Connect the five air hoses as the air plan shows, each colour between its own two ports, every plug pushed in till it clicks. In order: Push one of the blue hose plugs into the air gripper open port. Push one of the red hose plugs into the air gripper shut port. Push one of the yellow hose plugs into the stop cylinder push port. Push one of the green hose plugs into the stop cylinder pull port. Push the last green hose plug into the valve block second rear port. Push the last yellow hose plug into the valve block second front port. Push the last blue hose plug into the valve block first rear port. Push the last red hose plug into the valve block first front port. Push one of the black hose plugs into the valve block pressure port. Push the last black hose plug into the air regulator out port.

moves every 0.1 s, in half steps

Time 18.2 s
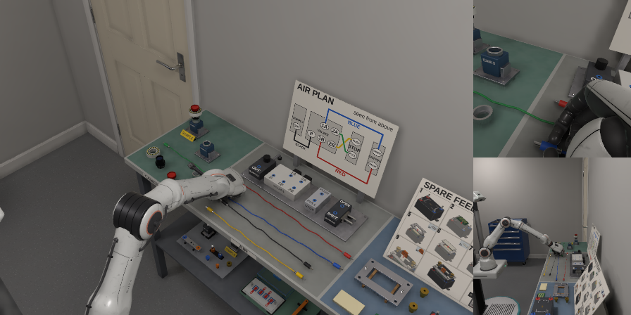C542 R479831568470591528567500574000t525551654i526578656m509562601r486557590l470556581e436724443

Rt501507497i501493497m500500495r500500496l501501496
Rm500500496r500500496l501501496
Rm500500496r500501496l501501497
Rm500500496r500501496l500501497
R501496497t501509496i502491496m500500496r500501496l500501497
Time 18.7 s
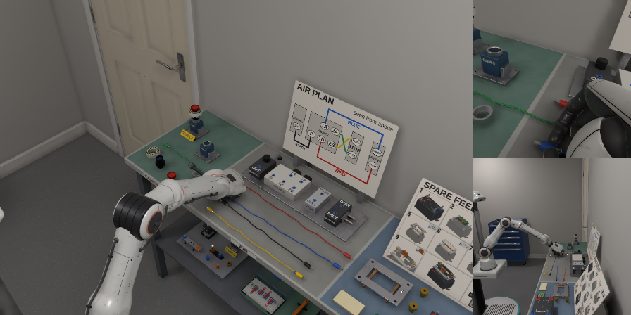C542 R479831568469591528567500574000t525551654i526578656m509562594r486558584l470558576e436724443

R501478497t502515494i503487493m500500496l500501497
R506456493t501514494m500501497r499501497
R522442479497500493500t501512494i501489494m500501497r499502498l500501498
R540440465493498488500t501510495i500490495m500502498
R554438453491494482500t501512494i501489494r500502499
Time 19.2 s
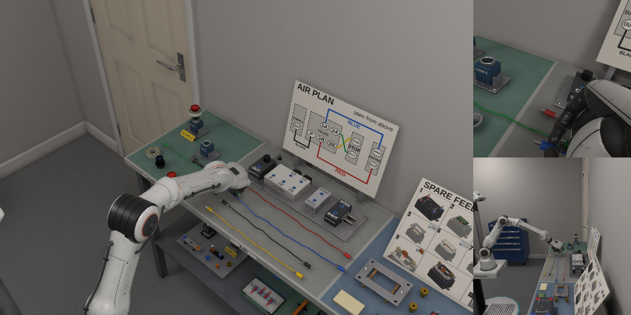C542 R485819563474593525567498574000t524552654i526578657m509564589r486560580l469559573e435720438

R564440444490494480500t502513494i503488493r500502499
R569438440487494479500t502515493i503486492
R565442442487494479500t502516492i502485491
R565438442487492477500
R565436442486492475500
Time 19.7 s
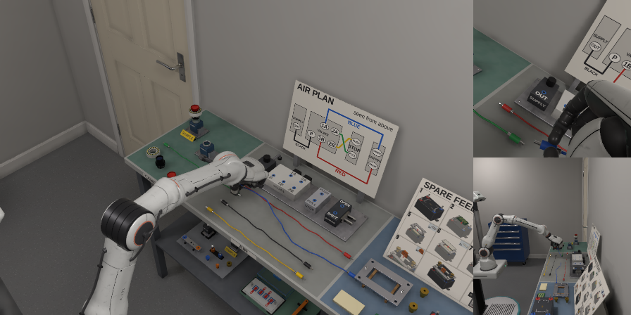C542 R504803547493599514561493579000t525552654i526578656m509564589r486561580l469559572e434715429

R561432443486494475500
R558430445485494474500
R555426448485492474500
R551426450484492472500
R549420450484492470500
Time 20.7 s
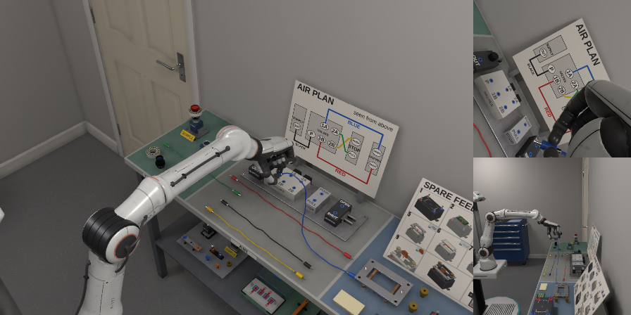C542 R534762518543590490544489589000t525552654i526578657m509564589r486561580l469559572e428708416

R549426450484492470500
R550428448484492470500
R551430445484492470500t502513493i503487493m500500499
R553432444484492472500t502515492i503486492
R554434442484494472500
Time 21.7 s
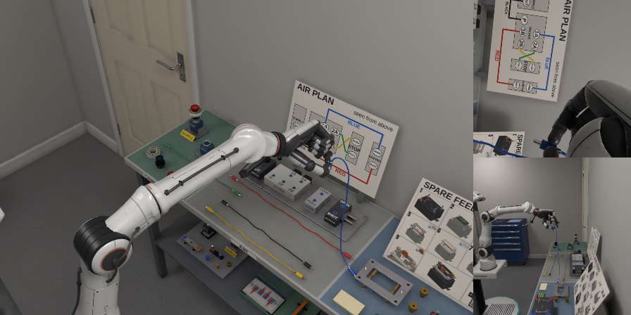C542 R566724488584550478527497596000t525552654i527578657m509564588r486561580l469559572e426706407

R545422452489494477500
R538416459491496482500
R523412476496498489500
R506418489498498494500
R488434492
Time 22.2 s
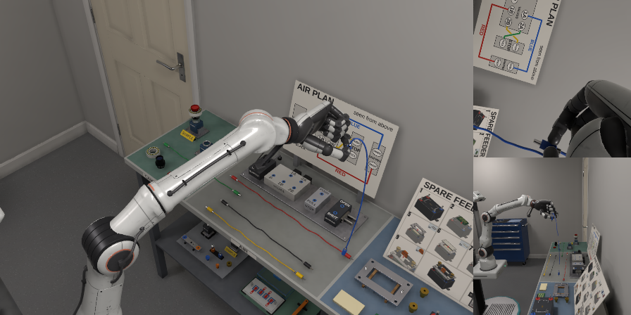C542 R573701481590539479523500597000t525552654i526578657m509564588r486561580l469559572e429707407

R477452490
R471476488
R473492487t501511494i502489494
R474498489t500506497i501494497r499501499l500501499
R472498490t501508496i501492496
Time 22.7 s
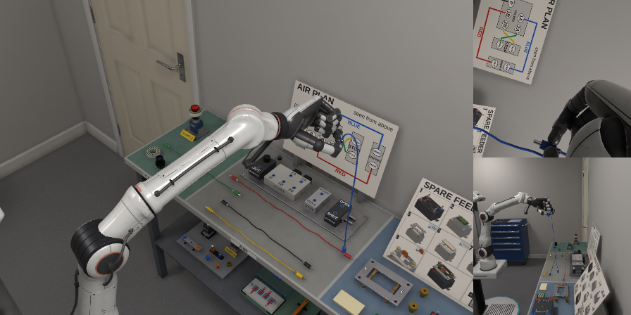C542 R565697478590538479523500597000t525552654i526578657m509564588r485562579l468560572e423705404

R471498488t501507497i501494497
R471498488t501509496i501492496l501499500
R474498489t501510495i502491495
R474498489t501509496i502492496
R473498487t500507497i501494497
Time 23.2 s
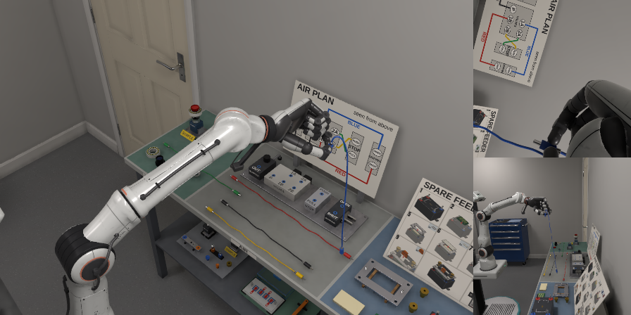C542 R558697476590538479523500597000t525552654i527578657m509564588r485562579l469559572e418704400

R471496488
R472498490t501507497
R472504490t501508496i501493496
R474520489t501507497i501494497
R477540490
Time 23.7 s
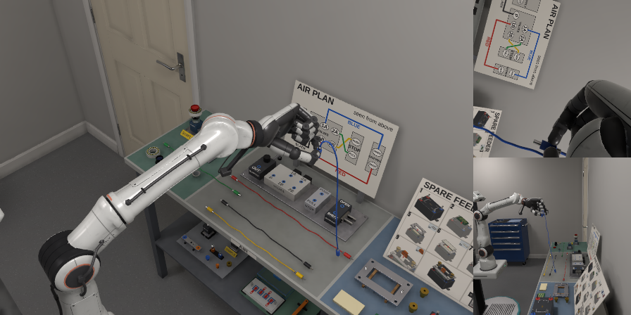C542 R551700473590538479523500597000t524552654i526578657m509564588r485562579l469559572e411703395

R484556493t501509496i501492496
R495564498t501510495i502491495
R504566505t501512494i502489494
R507566512t502513493i503488493
R515570526t502515492i503486492
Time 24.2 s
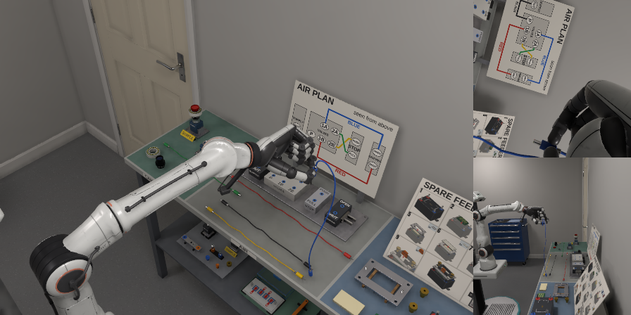C542 R551718475590538478523500597000t525552654i527578657m509564588r485562579l469559572e408703392

R518566536t502516492
R511540523
R502510506t502514493i502487492
Rt502515492i502485491
Rt501511494i501489494
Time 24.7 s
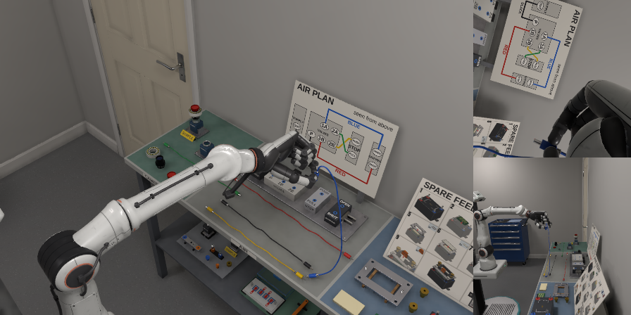C542 R554725479590538478523500597000t524552654i526578657m509564588r485562579l469559572e411703395

Rt501507497i501494497r500500499
R512520519t501506497
R527548547i501495497
R539566566i501494497r500500501
R543562571t501508496i502493496
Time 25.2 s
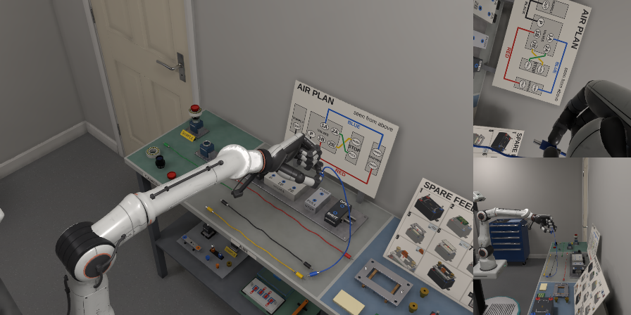C542 R560735490589539478524501597000t525552654i526578657m509564588r486561579l469559572e418704402

R546558572t501509496i502492496
R548554571t501510495i502491495
R548552571t501511495i501490495
R550550573t501512494i501489494
R552546572
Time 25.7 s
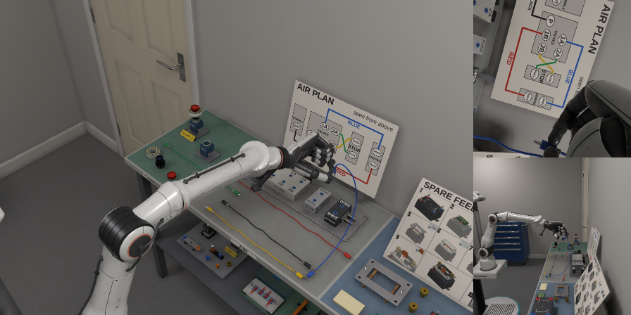C542 R575751510589540477524501597000t524552654i526578657m509564588r486561580l469559572e435711419

R555542573
R555544573
R555548573
R550556566
R545564560
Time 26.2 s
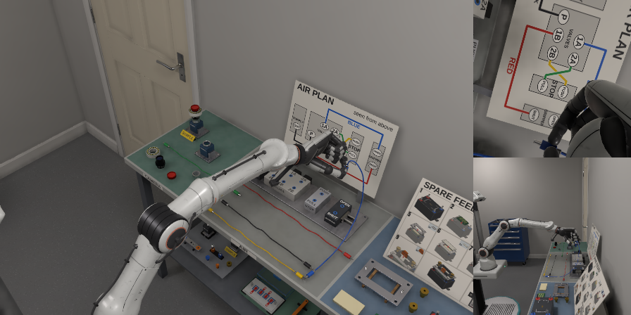C542 R589766529589540477524501597000t524552654i526578657m509564588r486561580l469559572e452728437

R537576550
R528584538
R518594523
R508598510
R501594502
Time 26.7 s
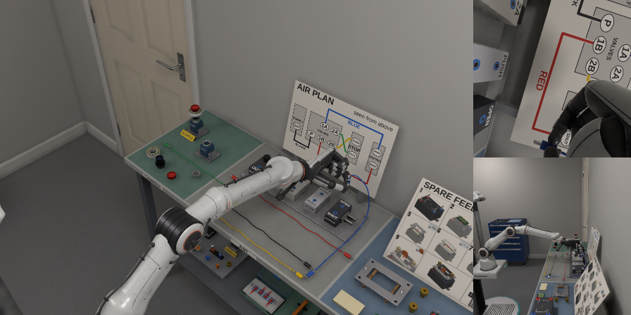C542 R595792536589539478524501597000t524552654i526578656m509564588r486561580l469559572e460741446

R497584499501498497500
R497568499
R497550499
R499526498t502511495i502490495r500500499
Rt501507497i501493497
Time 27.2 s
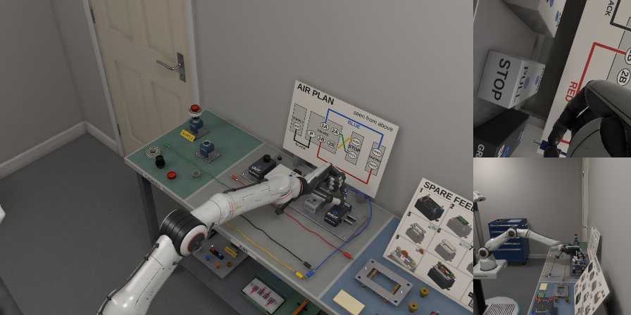C542 R595806537590538478523500597000t524552654i526578657m509564588r486561579l469559572e462745448

R499498498t501504498i501496498
hold
hold
R497508497t501505498
R495518498
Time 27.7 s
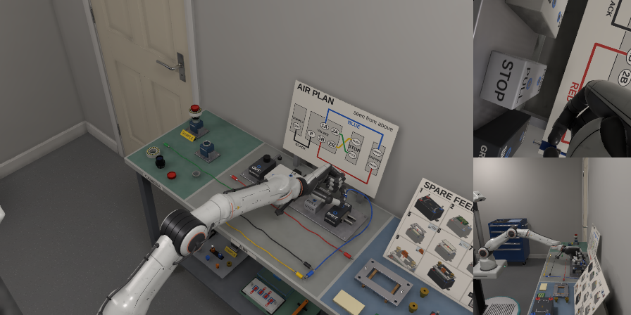C542 R594808537590539479523500597000t524552654i526578657m509564588r486561579l469559572e462746448

R497520499
R499512498
R499506498
R499506496
R499508498
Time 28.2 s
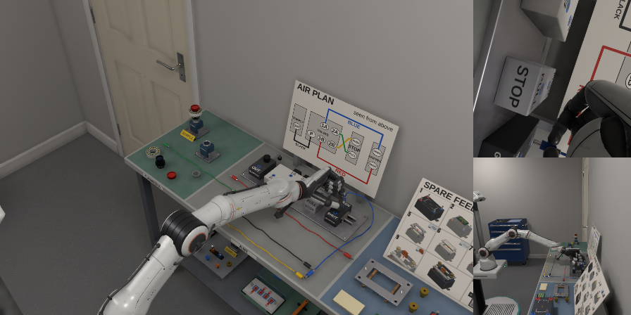C542 R594811537590539479523500597000t524552654i526578657m509564588r486561579l469559572e462747448

R499506498
R499504498
R497502497
R497502497
R495500498
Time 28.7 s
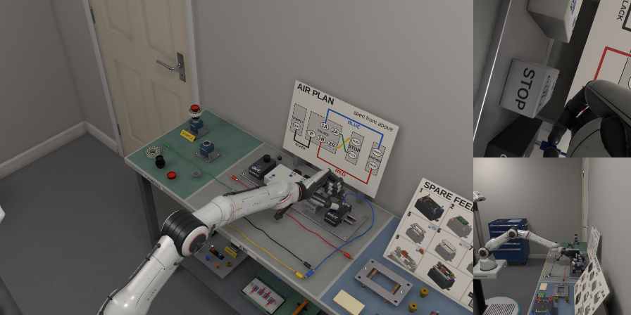C542 R594812537590539479523500597000t524552654i526578657m509564588r486561579l469559572e462747448

R495502498
R495502498
R497504497i501495497l500500501
R499506496t501507497i501493497m500500501
R499508496t501508496i501492496
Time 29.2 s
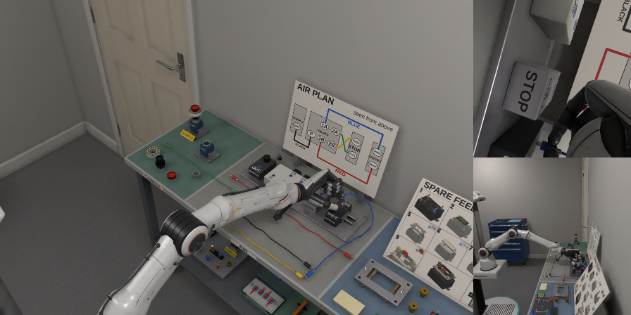C542 R593813537590538479523500597000t524552654i526578657m509564589r486561579l468559572e462747448

R499508496t502509496
Rt502510495i502490494
Rt502511495i502489494
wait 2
R499500498t501506497i501494497
R499498498t500499500i500499500
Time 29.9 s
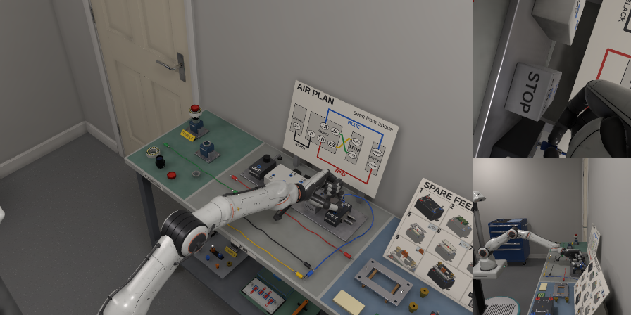C542 R593814537590539479523500597000t524552654i526578657m509564589r486561579l468559572e462747449

Ri500501500
Rt500498500i500502500
Rt500498500i500503500
R500496496t500497500i499503500
R507484495t500496500i499506500m500498506r500498505l501498504
R513474495t500498500m500499508
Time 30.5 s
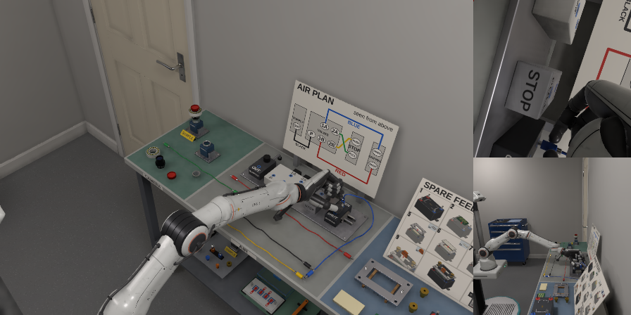C542 R594813536590538478523500597004t524548654i525583657m509563591r486560580l468558573e462747448

R509480494t501500500m500500508r500497509l501498508
Rm500500504r500499506l501500505
R499498498m500500503r500500505l501500504
Rt500503500i501496499m500499507r500499506l501499505
Rt500505500i501494499
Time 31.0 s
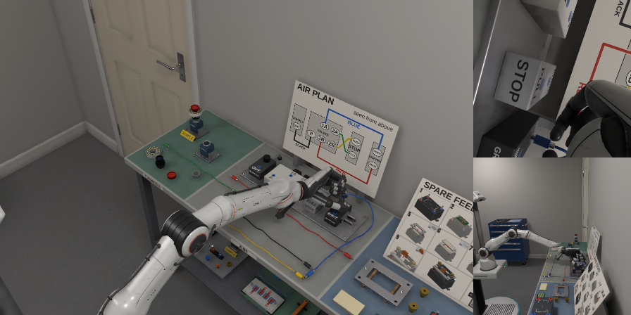C542 R595810536590539479523500597005t525548654i525586657m509562601r486558591l470556582e463747448

Rr500499503
Rt500503500i500495500
Rt500502500i500496500
Rt500498500i500500499
Rt501504498i501495497m500500498r500501498l500500498
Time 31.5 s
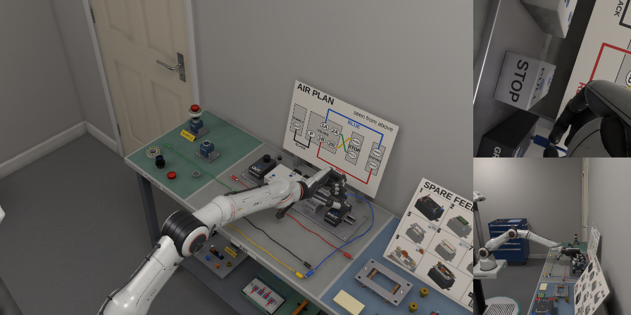C542 R595810536590539479523500597000t524552655i526580657m509562605r486557594l470556585e463747448

Rt501511494i502489494m500499495r500500496l501500496
Rt502515492i503485492r500500496
R499504496t502516492i503485492m500500495r500500496l501501496
R498508494t502517492i503484491m500500495r500500496l501501496
R498514494m500500496r500500496
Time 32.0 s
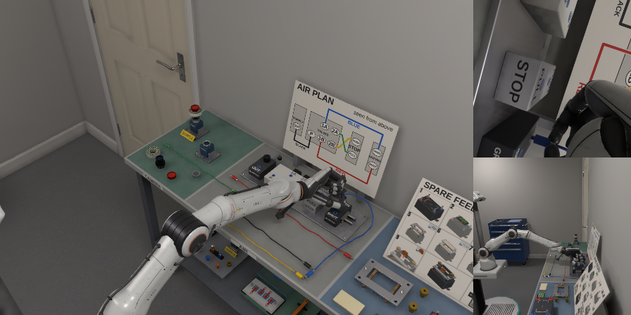C542 R595810536590538479523500597000t525555653i528578655m509561598r486557588l470556579e463747448

R500520494i502483491m500500496r500501496l500501497
R498530490m500500496r500501496l500501497
R497532488m500500496r500501496l500501497
R499526492498500501500m500501497r499501496l500501497
hold
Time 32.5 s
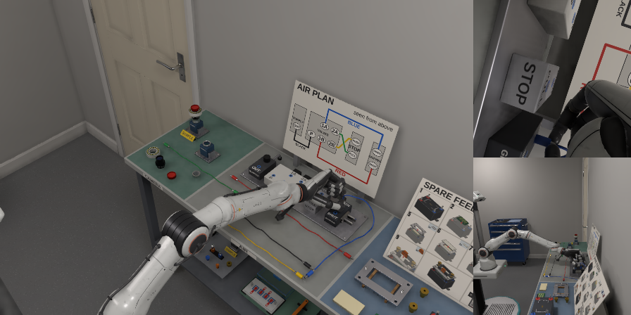C542 R595812536590538479523499597000t524556653i526579656m510562591r486558582l470558574e463747448

R498514494i504482490m500502498r499502498l500501498
R499506496
R499496498
R500490500r500502499
R499488498
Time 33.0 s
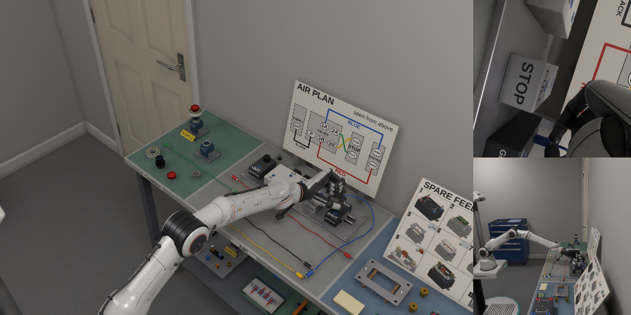C542 R595812536590539478523500597000t525556653i526578656m510564589r486560580l469559572e463747448

hold
Rt502514493i503484492
Rt502516492i504482490
Ri504483490
Rt500509495i502491494m500500503r500499502l501499502
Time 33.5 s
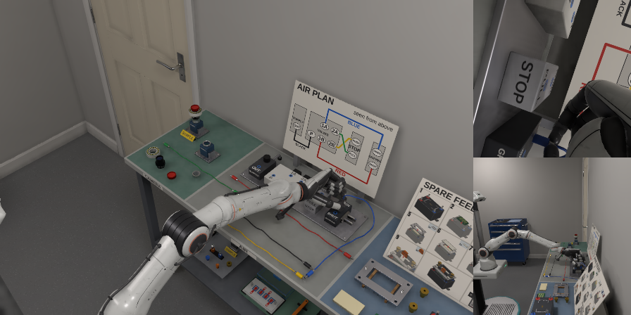C542 R595812536590538478523500597000t526555653i526578656m510563589r486561579l469559572e463747448

Rt499494501i500505498m499500506r500499506l501498507
Rt498485502i498515500m499497511r500495510l501497511
Rt498483503i498516501m499499512r500497510
Rt499489502m500500508l500499506
R499506498t500497499i499503500m500500503r500500503
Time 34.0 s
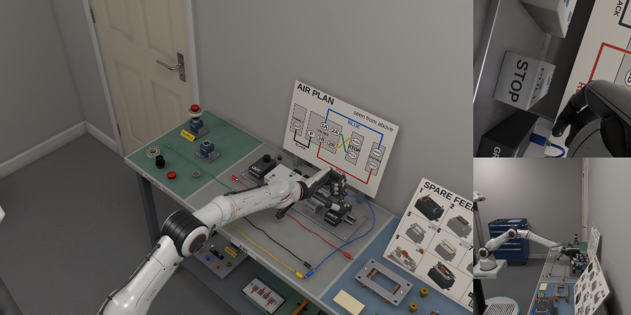C542 R595810536590538479523500597019t524539656i524595656m509562604r486557592l469556584e463747448

Rm500500502r500500502
Rl501500500
hold
R496498500
R482490503
R467480504
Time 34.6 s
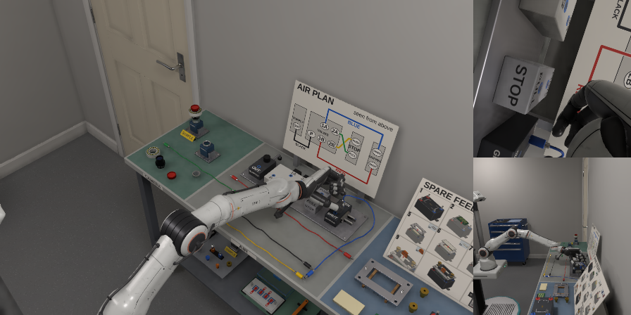C542 R593810537590538479523500597018t524539654i524595656m509562605r486557593l470556585e462746448

R455464507
R450456509501502502500
R441454515507506508500
R432460523514510514500
R431474527520514518500
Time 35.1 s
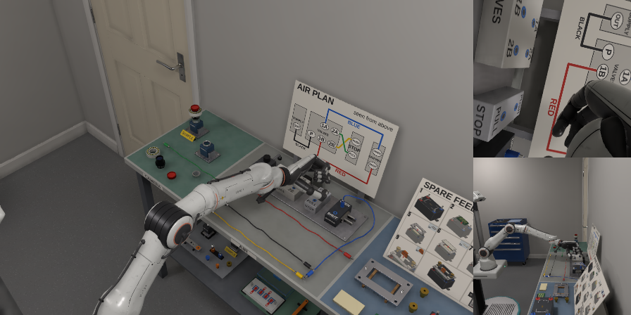C542 R577799542586546478528494596018t524539655i524595656m509562605r486557593l470556585e453736447

R438492527523516521500
R441502525524516523500
R443502525524516523500
R443502525526514522500
R445502524526514522500
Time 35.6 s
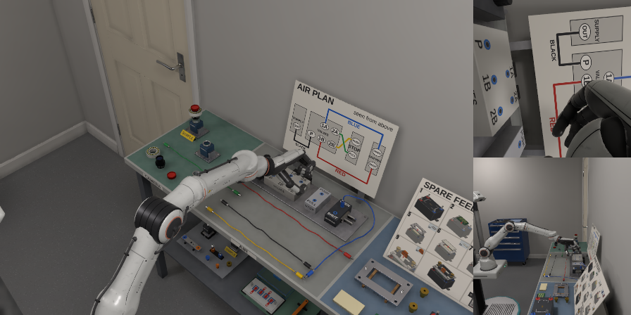C542 R561801550572567481544478587018t524539655i524595656m509562605r486557593l470556585e447734448

R445502524526516522500
R445502524524516523500
R445504524524514523500
R447502523523514521500
R445504524526514522500
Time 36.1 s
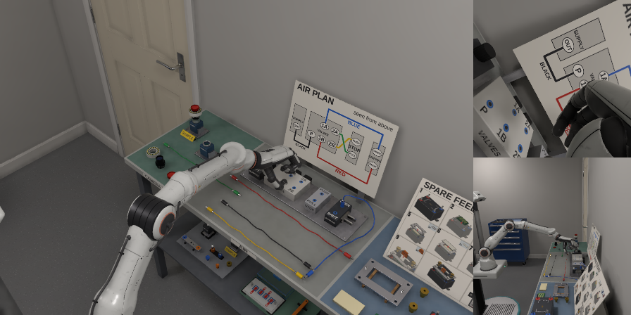C542 R545803558554584490560470574018t524539655i524595656m509562605r486557593l470556585e442732450

R444504522526514522500
R448504521523514521500
R447504523524516523500
R444504522524516523500
R445504520526514522500
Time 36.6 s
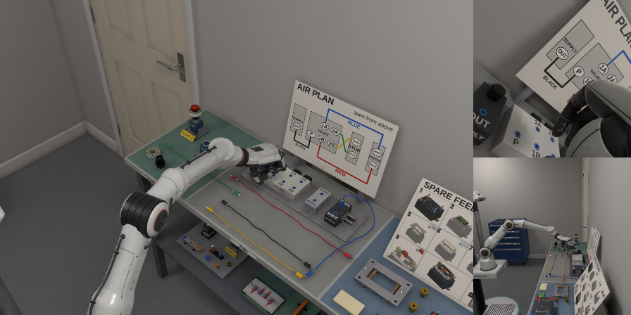C542 R529806566535593506576468556018t524539655i524595656m509562605r486557593l470556585e438730450

R444506522526514522500
R446506521524514523500
R446508521524514523500
R447506519525514520500
R445506520526514522500
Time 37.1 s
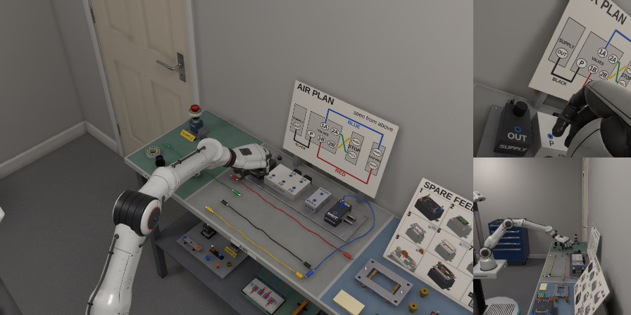C542 R513808573519595526589473537018t524539655i524595656m509562605r486557593l470556585e434728449

R443508520524514523500
R446510521524514523500
R446510521524514523500
R445512520525514520500
R447520519523514521500
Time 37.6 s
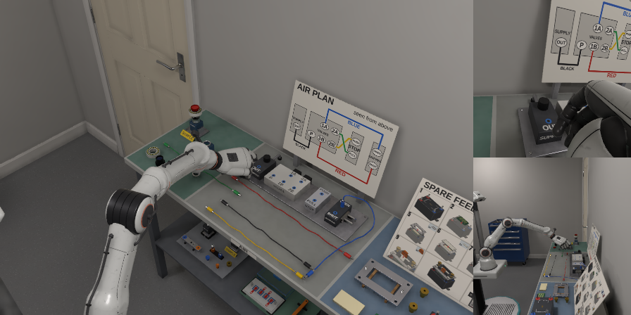C542 R497812581505588546597485519018t524539655i524595656m509562605r486557593l470556585e430726450

R458538514519510516500
R471556509513506512500
R486554503507502506500
R496540500
R499520496
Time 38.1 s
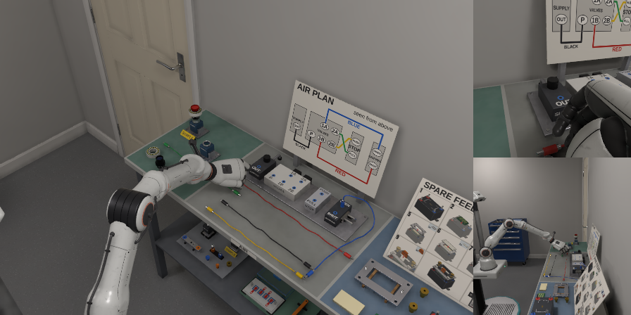C542 R491824584500584554599491513018t524539655i524595656m509562605r486557593l470556585e429729453

hold
hold
R501498497
R504502499
R504506500
R504506500
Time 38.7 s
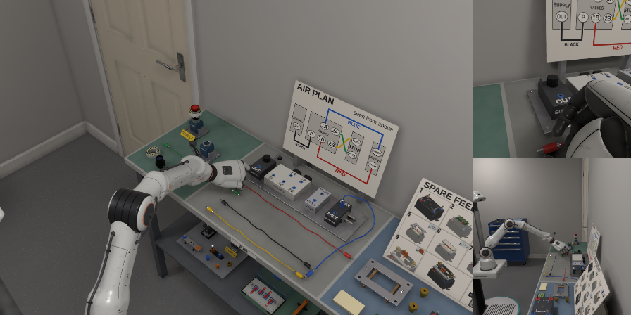C542 R492825584500585553599491514018t524539655i524595656m509562605r486557593l470556585e429730454

R506506500501500502500
R506506500
R506506500
R504506500
R506508500
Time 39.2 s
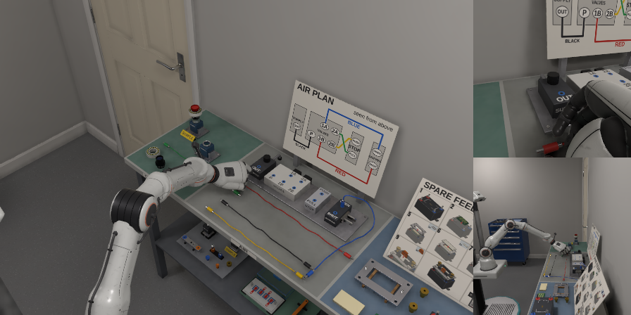C542 R493828585500584554599492514018t524539655i524595656m509562605r486557593l470556585e430732455

R506508500
R506506500
R506504500
R506506498
R506508498
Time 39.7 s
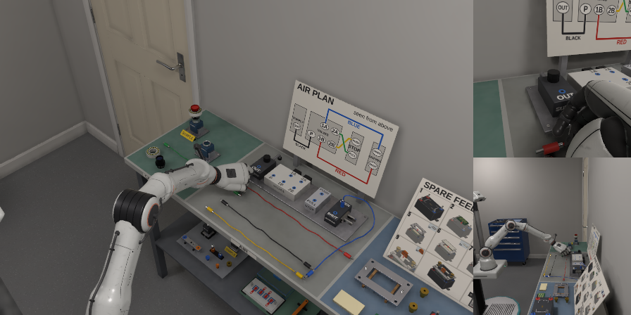C542 R495830586500584554599492514018t524539655i524595656m509562605r486557593l470556585e431734456

R506508500
R499496496
hold
hold
hold
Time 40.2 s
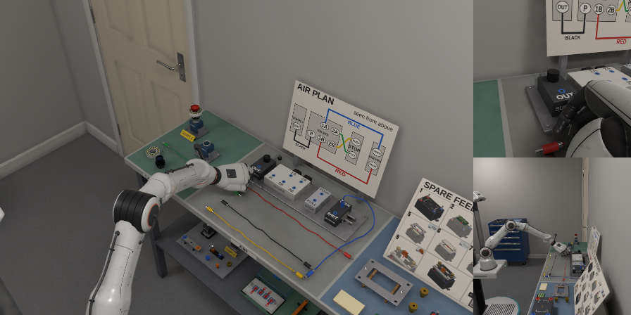C542 R495830586500584554599492514018t524539654i524595656m509562605r486557593l470556585e431733456

hold
hold
R499500498t500504500i501495500
R499502498
R501502497t500504500i501495500
